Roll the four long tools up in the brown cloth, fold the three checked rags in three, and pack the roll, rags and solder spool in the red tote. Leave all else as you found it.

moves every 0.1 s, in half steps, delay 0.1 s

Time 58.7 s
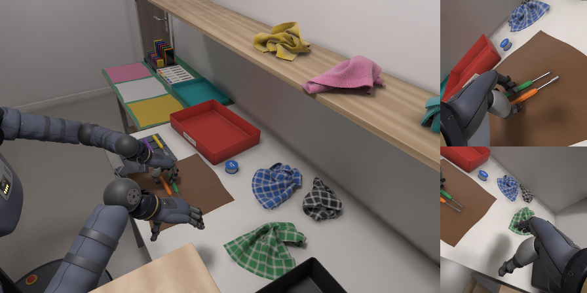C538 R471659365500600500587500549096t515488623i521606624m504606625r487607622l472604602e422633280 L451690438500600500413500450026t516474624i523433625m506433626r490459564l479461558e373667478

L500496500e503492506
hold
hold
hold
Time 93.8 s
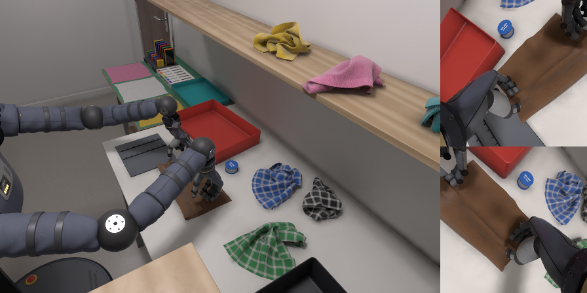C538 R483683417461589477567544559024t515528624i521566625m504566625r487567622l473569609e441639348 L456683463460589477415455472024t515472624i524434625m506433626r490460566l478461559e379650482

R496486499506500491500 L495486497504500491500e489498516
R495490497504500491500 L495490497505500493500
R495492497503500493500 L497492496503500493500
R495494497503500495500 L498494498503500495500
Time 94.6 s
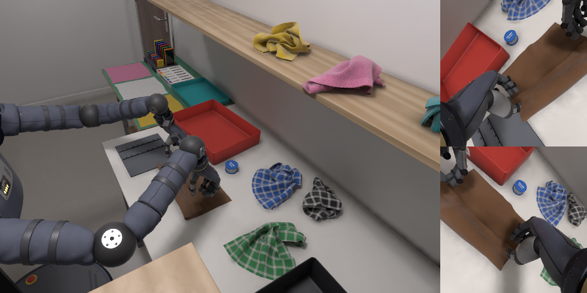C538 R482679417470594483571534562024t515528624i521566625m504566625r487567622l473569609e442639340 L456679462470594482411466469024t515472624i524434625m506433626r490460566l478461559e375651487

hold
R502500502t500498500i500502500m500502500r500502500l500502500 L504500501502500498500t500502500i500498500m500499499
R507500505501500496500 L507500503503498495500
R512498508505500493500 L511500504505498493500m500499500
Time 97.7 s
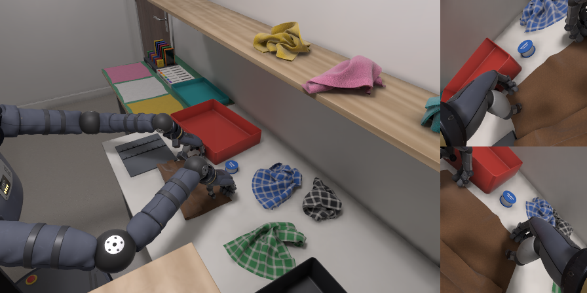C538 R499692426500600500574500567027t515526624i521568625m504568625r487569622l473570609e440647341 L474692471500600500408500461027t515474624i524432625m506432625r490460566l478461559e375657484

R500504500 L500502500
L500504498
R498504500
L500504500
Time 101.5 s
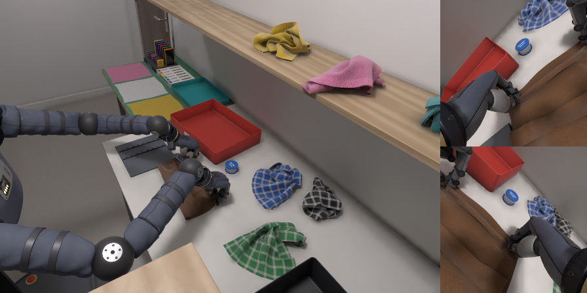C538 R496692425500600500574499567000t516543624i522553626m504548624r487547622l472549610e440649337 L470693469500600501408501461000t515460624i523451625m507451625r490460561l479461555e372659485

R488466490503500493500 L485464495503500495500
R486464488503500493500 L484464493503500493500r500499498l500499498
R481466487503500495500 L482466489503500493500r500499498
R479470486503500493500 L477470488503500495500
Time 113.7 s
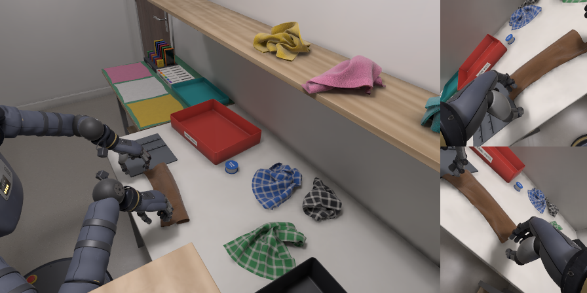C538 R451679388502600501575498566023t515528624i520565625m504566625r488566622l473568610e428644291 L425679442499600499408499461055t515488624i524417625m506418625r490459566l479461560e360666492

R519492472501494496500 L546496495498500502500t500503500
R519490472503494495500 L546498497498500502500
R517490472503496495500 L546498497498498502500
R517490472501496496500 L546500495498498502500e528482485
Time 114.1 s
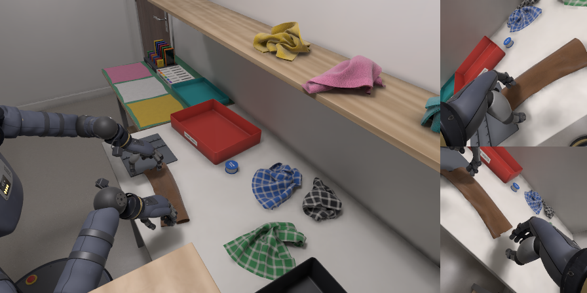C538 R455677382505600503572494569023t515528624i520565625m504566625r488566622l473568610e424641284 L435678441496600498408495460070t515496624i524411625m506411625r490459566l479461560e367664488

R517490472501494496500 L546502495499500504500
R519490472503494495500 L546506497497500505500
R519490472503494495500 L544512498
R517490472503494493500 L540518499498498502500
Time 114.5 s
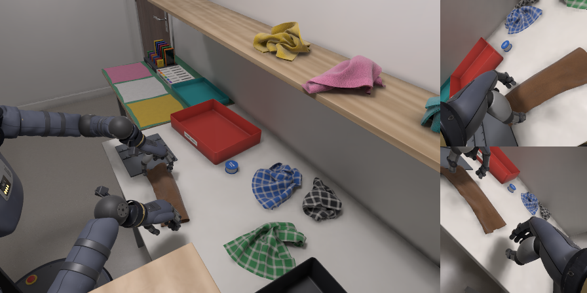C538 R459675376509599505569490572023t515528624i520565625m504566625r488566622l473568610e419638278 L445679440492600497409491460071t515496624i524411625m506411625r490459566l479461560e373661484

R516492475 L534524498499498504500
R516492475501496496500 L524528500
R514492477501496496500 L512532500
R513492481501496496500 L504530501500500500500
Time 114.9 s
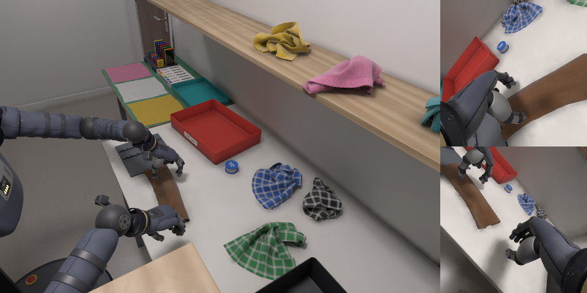C538 R463673370512599507566487574023t515528624i520565625m504566625r488566622l473568610e415635273 L453684440489599496410489459071t515496624i524411625m506411625r490459566l479461560e376661480

R510494486502496498500 L500526502
R508496486502498498500 L498522500
R506498491 L498516500
R505498493 L500510500
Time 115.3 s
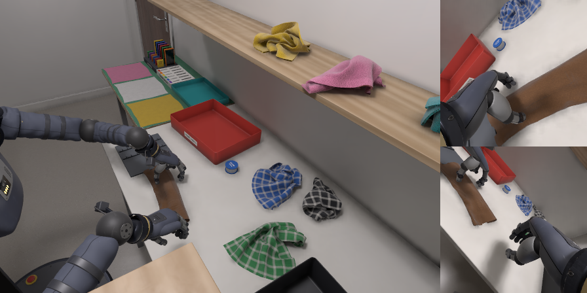C538 R466671367515599508563484576023t515528624i520565625m504566625r488566622l473568610e412633270 L453690440489599495410488459071t515496624i524411625m506411625r490459566l479461560e374663479

R501498496500498500500 L500506502
hold
R500500500 L500500500
hold
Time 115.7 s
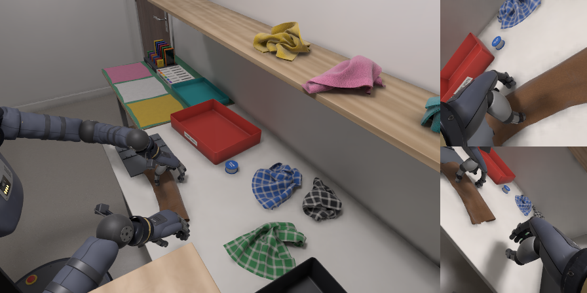C538 R466671366515599508563484576023t515528624i520565625m504566625r488566622l473568610e411633270 L453692440489599496410489459071t515496624i524411625m506411625r490459566l479461560e374664479

Lt500495500i500505500m500504500
Lt500494500m500505500
Lt500494500i500505500m500505500
Lt500495500i500505500m500505500
Lt500495500i500505500m500505500
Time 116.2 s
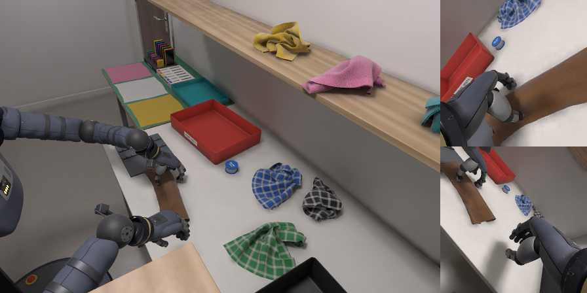C538 R466671366515599508563484576023t515528624i520565625m504566625r488566622l473568610e411633270 L453692440489599496410489459060t515491624i524416625m506416625r490459566l479461560e374664479

Lt500495500i500505500m500505500
Lt500496500i500505500m500505500
Lt500496500i500505500m500505500
Lt500496500i500505500m500505500
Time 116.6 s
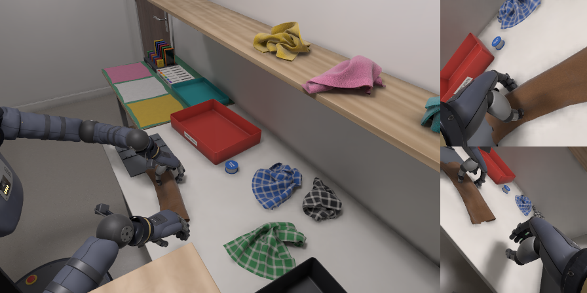C538 R466671366515599508563484576023t515528624i520565625m504566625r488566622l473568610e411633270 L453692440489599496410489459050t515487624i524422625m506422625r490459566l479461560e374664479

Lt500496500i500505500m500505500
Lt500496500i500505500m500505500
Lt500495500i500505500m500505500
Li500505500m500505500
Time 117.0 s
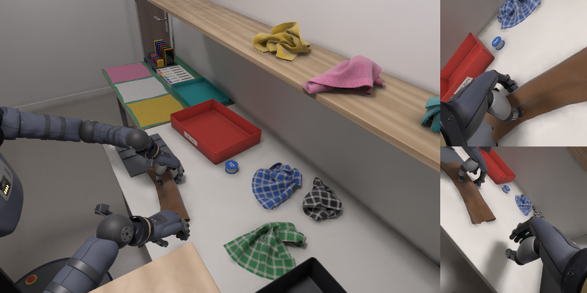C538 R466671366515599508563484576023t515528624i520565625m504566625r488566622l473568610e411633270 L453691440489599496410489459042t515485624i524427625m506427625r490459566l479461560e374664479

Lt500495500i500505500m500505500
Lt500494500i500506500m500505500
Lt500499500i500507500m500506500
Li499507499m500507499
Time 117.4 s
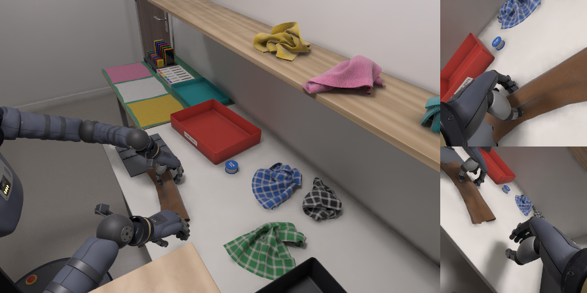C538 R466671366515599508563484576023t515528624i520565625m504566625r488566622l473568610e411633270 L453691440489599496410489459040t515485625i524430626m506429626r490459566l479461560e374664479

Li499509499m500507499
Li499508499m500507499
Lt500497499m500507499
Li500502499m500507499
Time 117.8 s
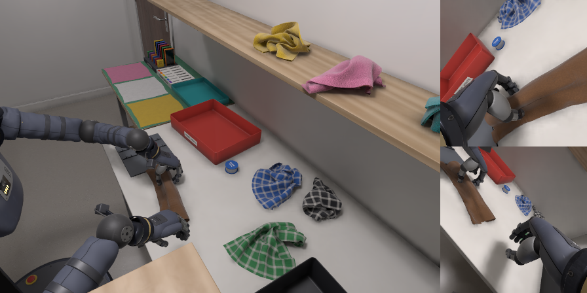C538 R466671366515599508563484576023t515528624i520565625m504566625r488566622l473568610e411633270 L453691440489599495410489459040t514489625i524435626m506434626r490459566l479461560e374664479

Lt501496500m500507499
Lt501496500m500504499
Lt501488500i499506499m500505498r500500499l500500499
Lt501479498i498510498m500509496r500500497l501500497
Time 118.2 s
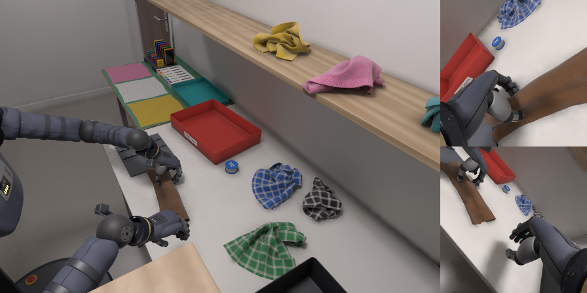C538 R466671366515599508563484576023t515528624i520565625m504566625r488566622l473568610e411633270 L453691440489599496410489459040t515491624i524436625m506437627r490459566l479461560e374664479

Lt501472496i498513496m499512494
Lt501475496i498512496r500500497
Lt501478497m499510496r500500497l501500498
Lt502478496i499510497m500510497l500500498
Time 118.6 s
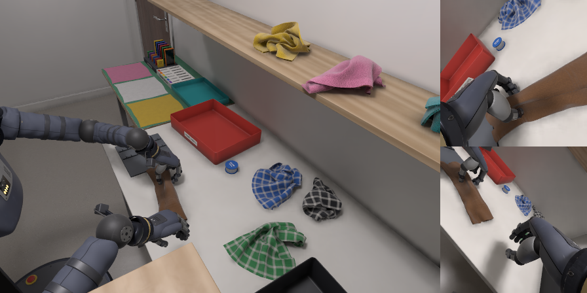C538 R466671366515599508563484576023t515528624i520565625m504566625r488566622l473568610e411633270 L453690440490599495409489459030t514486624i523440625m506440624r490460563l479461557e374664479

Lt502477496r500500497l500500498
Lt503478496i499511497m500509497r500500497l500500498
Lt503478496i498512497m499510496l500499498
L498510500t503481497i498508498m499507497l500500499
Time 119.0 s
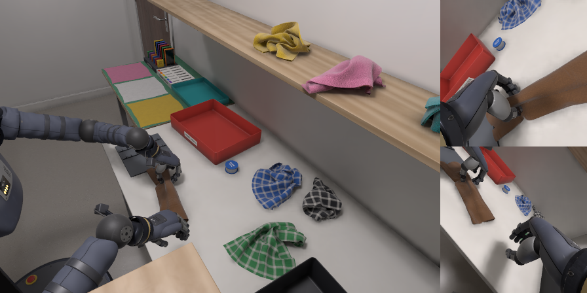C538 R466671366515599508563484576023t515528624i520565625m504566625r488566622l473568610e411633270 L453690440490599495410488459020t514479624i524444624m507442625r490460559l479461554e374664479

R502500502 L498508500t502493499i500495500m500497499r500500502l501500502
L498506500t501502501i500484501m500486501r500501504l500501505
L498502500t501506501i501481501m500483501r500501504
L500498500t501508501i500484501m500485501
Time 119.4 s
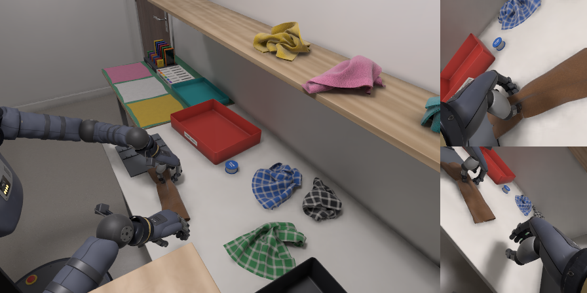C538 R466671366515599508563484576023t515528624i520565625m504566625r488566622l473568610e411633270 L453690440489599495410488459024t515475624i523436625m506435625r491460562l479461556e374664479

L500492500t501508501i500492500m500493500r500500502l500500502
L500490500i500498500r500500502
Lt500501500
Lt500498500r500500502
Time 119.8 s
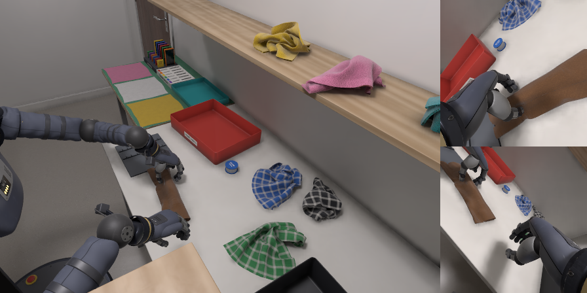C538 R466671366515599508563484576023t515528624i520565625m504566625r488566622l473568610e411633270 L453689440489599495410488459044t515484625i524425626m506425625r491461564l478461559e375663479

Lr500499501
hold
R499500504500502500500t500493500i501508500m500508500r500507500l500508500 L500496500t499498500i500501500m500501500
R499500514500504502500t500492500r500508500l500509500 L500490502
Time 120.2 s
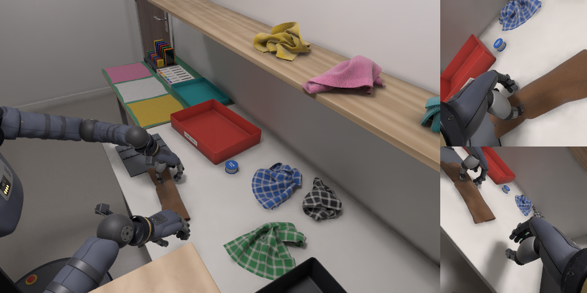C538 R466671366515599508563484576023t515528624i521566625m504566625r488567622l473568610e411633270 L453689440489599496410489459042t516482625i524425626m506425625r491460566l479461559e375663479

R499500527499504504500i500507500m500507500 L500482502
R499502539499506504500 L500474502e505480507
R497504549499510506500 L499472504500500498500e503470518
R497508558497512507500 L495478517499502496500e495474527
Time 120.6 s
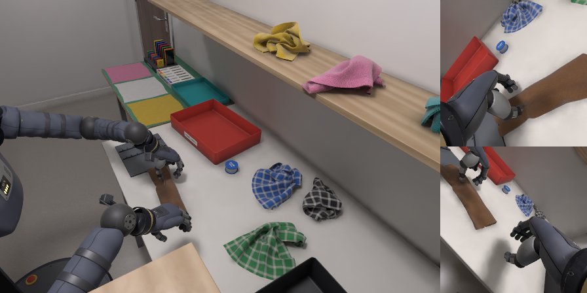C538 R466671373512599507567486573039t515520624i521574625m504574625r488574622l472577610e416636275 L453684440490599496409489459039t515480625i524426626m506426625r491460566l479461559e376661480

R500510563497512507500e550520562 L491486526499504496500e484486532
R502510565498512509500 L486492535501504496500
R502512563496512509500 L483498538
R501514561496512509500 L483500538502502498500
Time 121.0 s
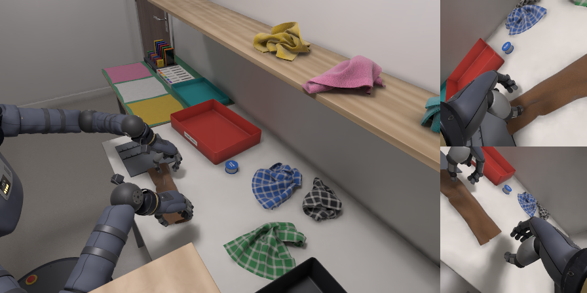C538 R466674386506600504574493567039t515520624i521574625m504574625r488574622l472577610e427641288 L451681447493600496408492461039t515480625i524426626m506426625r491460566l479461559e372657486

R505516558496512509500 L484498536502502498500
R506518554493512507500 L484500534
R505520548493510507500 L486500531500502498500
R505518540495508505500 L487500527
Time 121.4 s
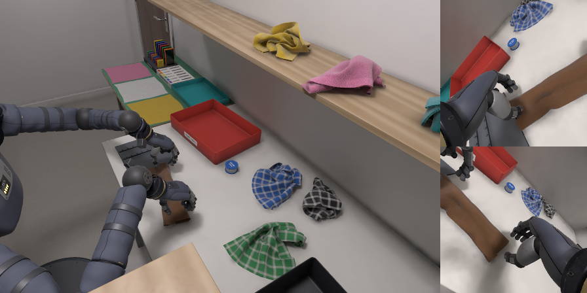C538 R467678399500600499580501560039t515520624i521574625m504574625r488574622l472577610e435645303 L448681454494600497408494462039t515480625i524426626m506426625r491460566l479461559e367658492

R506516531497506505500 L490500520
R504512522499506504500 L493500516502500500500
R503508514498504502500 L496500509
R501504506
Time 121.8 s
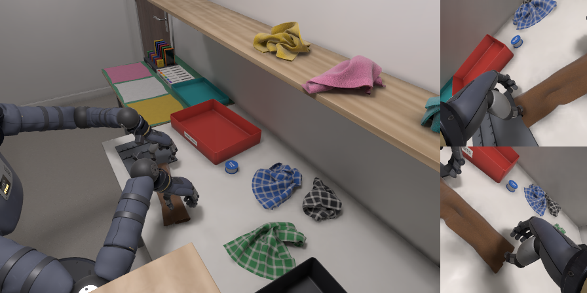C538 R467681405495600497583505556039t515520624i521574625m504574625r488574622l472577610e437647313 L446681459495600498407495463039t515480625i524426626m506426625r491460566l479461559e363658495

hold
hold
R500508500 L500508500
R500516502 L500516500
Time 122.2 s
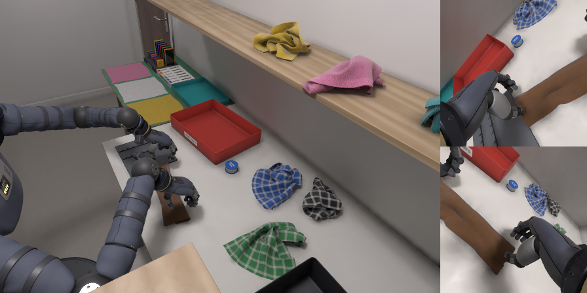C538 R468681405496600497583505556039t515520624i521574625m504574625r488574622l472577610e438647314 L445681459495600498407495463039t515480625i524426626m506426625r491460566l479461559e362658496

R503526504 L502526500
R503530504 L504530499
R502530502 L504530499
R500526502 L502526502
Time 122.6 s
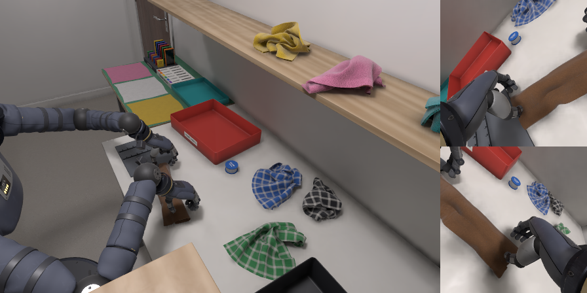C538 R468687406495600497583506556039t515520624i521574625m504574625r488574622l472577610e437649314 L446687459495600498407495463039t515480625i524426626m506426625r491460566l479461559e361660495

R500520502 L500520500
R500514502 L500512500
L500506500
hold
